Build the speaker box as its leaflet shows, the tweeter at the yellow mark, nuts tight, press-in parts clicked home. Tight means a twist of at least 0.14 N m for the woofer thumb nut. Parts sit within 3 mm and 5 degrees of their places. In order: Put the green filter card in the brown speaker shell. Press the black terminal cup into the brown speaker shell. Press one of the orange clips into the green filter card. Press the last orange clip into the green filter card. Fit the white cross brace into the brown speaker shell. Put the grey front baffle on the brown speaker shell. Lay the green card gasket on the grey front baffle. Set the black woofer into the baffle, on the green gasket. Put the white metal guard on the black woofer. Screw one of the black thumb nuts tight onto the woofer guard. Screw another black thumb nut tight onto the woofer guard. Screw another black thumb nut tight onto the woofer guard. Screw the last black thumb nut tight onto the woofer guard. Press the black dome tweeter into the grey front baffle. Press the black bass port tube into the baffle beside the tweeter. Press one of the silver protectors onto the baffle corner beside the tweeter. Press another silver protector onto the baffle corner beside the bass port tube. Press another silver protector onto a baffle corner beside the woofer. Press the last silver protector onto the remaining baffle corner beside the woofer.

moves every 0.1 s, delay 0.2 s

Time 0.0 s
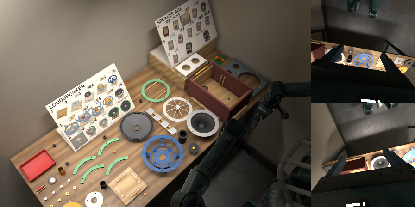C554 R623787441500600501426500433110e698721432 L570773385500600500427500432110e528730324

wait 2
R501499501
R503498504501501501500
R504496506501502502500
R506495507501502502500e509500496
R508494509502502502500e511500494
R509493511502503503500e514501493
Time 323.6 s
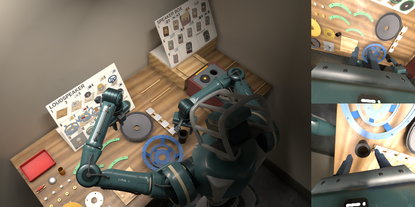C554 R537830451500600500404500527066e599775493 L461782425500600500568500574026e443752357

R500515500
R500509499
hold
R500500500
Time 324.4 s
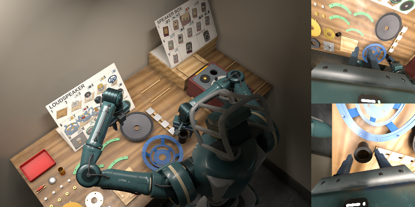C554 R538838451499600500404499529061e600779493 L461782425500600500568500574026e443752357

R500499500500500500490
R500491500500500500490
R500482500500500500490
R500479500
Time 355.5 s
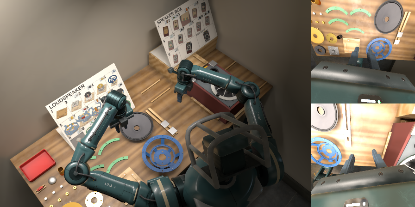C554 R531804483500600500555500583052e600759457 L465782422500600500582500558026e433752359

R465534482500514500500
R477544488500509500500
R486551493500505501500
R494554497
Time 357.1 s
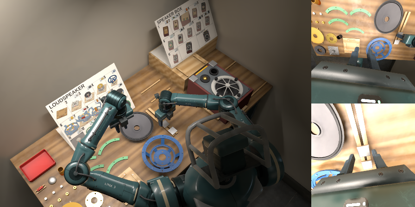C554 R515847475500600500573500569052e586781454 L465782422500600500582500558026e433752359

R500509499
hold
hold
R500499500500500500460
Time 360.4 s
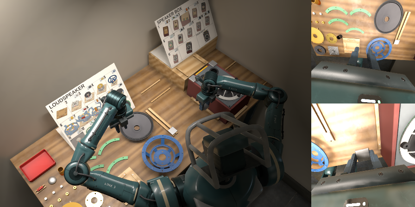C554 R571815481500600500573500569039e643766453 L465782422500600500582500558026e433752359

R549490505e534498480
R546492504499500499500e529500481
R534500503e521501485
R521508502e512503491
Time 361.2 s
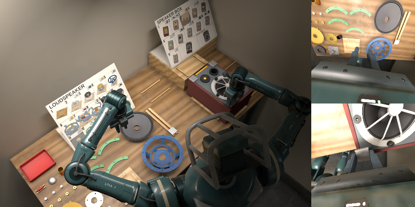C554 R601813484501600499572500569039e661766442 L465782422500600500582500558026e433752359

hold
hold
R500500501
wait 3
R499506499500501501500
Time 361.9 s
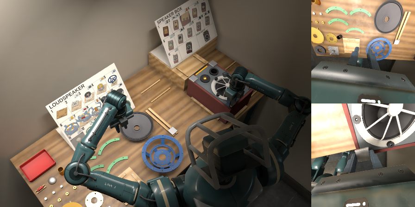C554 R601813484501600500572500569039e661766442 L465782422500600500582500558026e433752359

R499512499501501502500
R500513499501501501500
R500510500
R500506500
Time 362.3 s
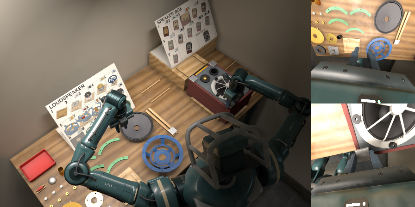C554 R600817484499600500573500568039e662767442 L465782422500600500582500558026e433752359

hold
hold
hold
R499505500
R500510500
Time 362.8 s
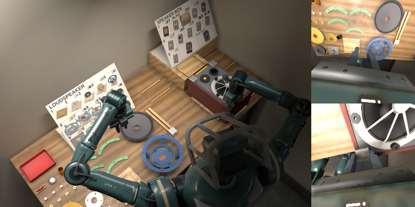C554 R600818484499600500573500568039e662768442 L465782422500600500582500558026e433752359

R500511500
R500513500
R500514500
R500512500499500500500
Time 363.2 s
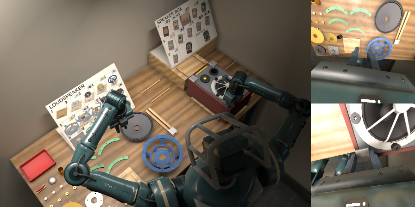C554 R600819484499600501573500568039e662768442 L465782422500600500582500558026e433752359

R500508500
R500504500
R500500500
R500497500
R500496500
hold
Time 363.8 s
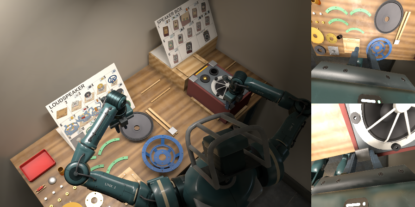C554 R600819484499600501573500568039e662768442 L465782422500600500582500558026e433752359

hold
hold
R499497500500500500510
R499497500500500500508
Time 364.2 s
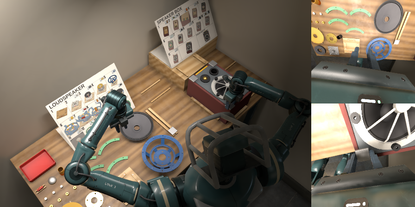C554 R601819484499600500573501568039e663768442 L465782422500600500582500558026e433752359

hold
hold
R500499500499500500505
R495488498
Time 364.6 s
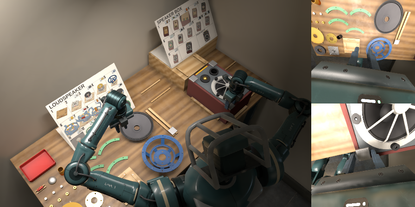C554 R600818484499600501573500568047e662768442 L465782422500600500582500558026e433752359

R487478497
R471481493501500499500
R457491488
R449497486
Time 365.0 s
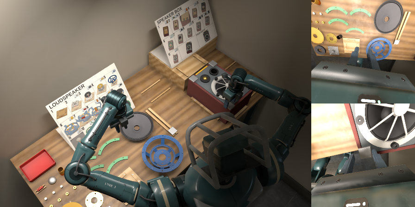C554 R596812483499600500573501568052e658766445 L465782422500600500582500558026e433752359

R448500486e463493520
R447501486e459493519
R447500487500499500500e457496517
R449500487e456497514
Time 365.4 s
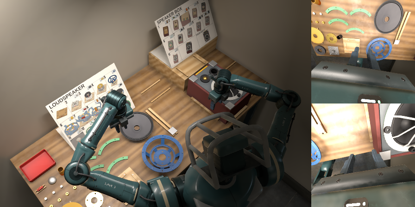C554 R574811477500600500573500568052e642763453 L465782422500600500582500558026e433752359

R448500486e455496511
R449501486
R448504486
R450511487
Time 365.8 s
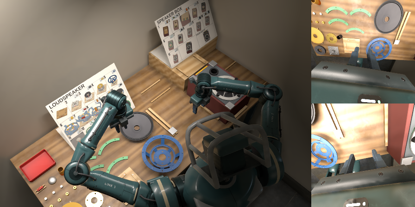C554 R552811471500600500573500569052e622762458 L465782422500600500582500558026e433752359

R454521488
R464533490500499500500
R474543493
R486550496
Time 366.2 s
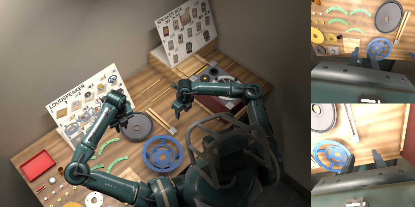C554 R531817465500600500572500569052e604766458 L465782422500600500582500558026e433752359

R494551498500500501500
R499542499
R500531499
R500516500
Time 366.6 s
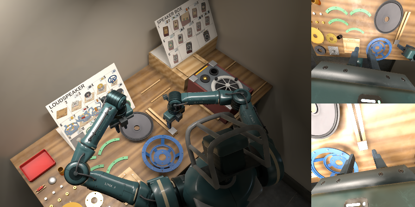C554 R526836464501600500572500569052e599774458 L465782422500600500582500558026e433752359

hold
hold
hold
hold
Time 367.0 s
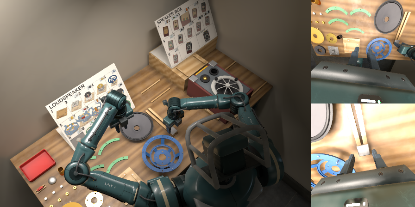C554 R526844464500600500572500569052e599778458 L465782422500600500582500558026e433752359

R500508502500501501500
R500515503501501501500
R501518502501501501500
R500514500
R500508500
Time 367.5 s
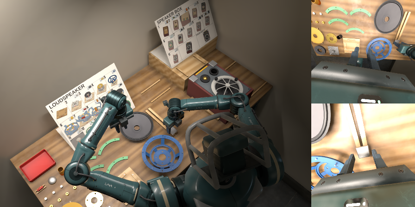C554 R526848464499600501573500569052e599781457 L465782422500600500582500558026e433752359

hold
hold
R500500499500500500460
R500500499500500500460
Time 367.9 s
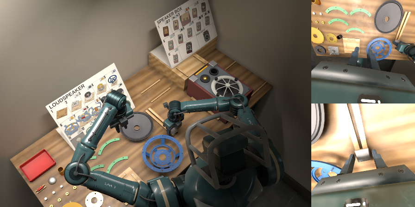C554 R526851464499600501573500568052e599782457 L465782422500600500582500558026e433752359

R500500500500500500460
R500500500500500500460
R500498500
R500490500
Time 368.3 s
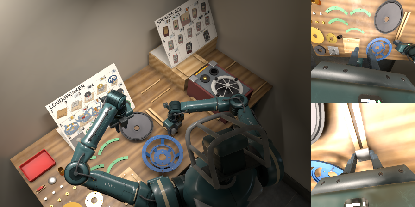C554 R526851464499600501573500568039e599782457 L465782422500600500582500558026e433752359

R500482501
R500479501
R500482501
R500489500
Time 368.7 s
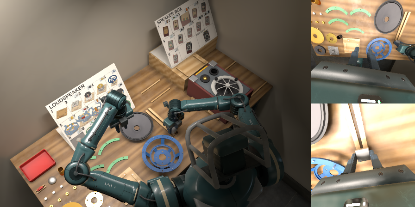C554 R526846464498600501573500568039e600779458 L465782422500600500582500558026e433752359

hold
hold
hold
R500487500
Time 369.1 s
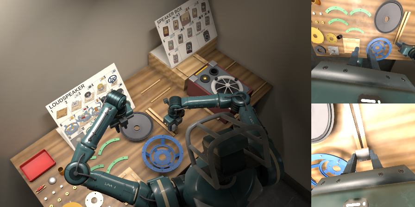C554 R526842464499600501573500568039e600777458 L465782422500600500582500558026e433752359

R500471500
R501458501
R502452501
R507450504
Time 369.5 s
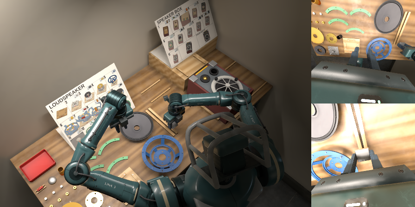C554 R526831464498600501573500568039e601772458 L465782422500600500582500558026e433752359

R514451507e511473500
R526460512e522477500
R535469516
R542481520499500499500
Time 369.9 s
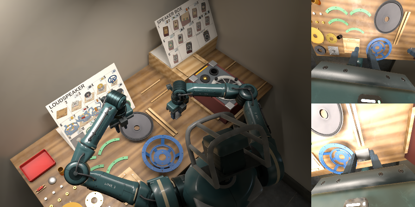C554 R532811467498600501573500568039e607761458 L465782422500600500582500558026e433752359

R546490521
R548497522
R547499522
R547500522
